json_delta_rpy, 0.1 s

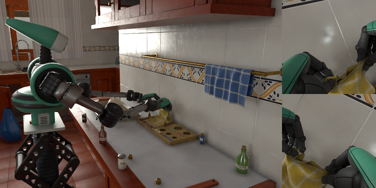R 735 -34 122, 59 32 -74, 73 18 66, 0, tips 17 46 125, 22 57 127, 7 52 126, -13 47 122, -28 49 109. L 742 62 121, 49 -52 -70, -72 21 -66, 0, tips 18 -52 120, 21 -62 127, 4 -49 122, -13 -50 122, -27 -51 109. Base. Camera -90 -1316 591, 43 87 -23, 89 -45 -1

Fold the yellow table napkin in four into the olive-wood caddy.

{"right": {"position": {"x": -6.9, "y": 0.7, "z": -3.1}, "rotation": {"roll": -0.1, "pitch": 0.0, "yaw": 1.1}}, "left": {"position": {"x": -6.6, "y": 0.3, "z": -3.3}, "rotation": {"roll": 1.2, "pitch": -0.2, "yaw": -0.4}}}
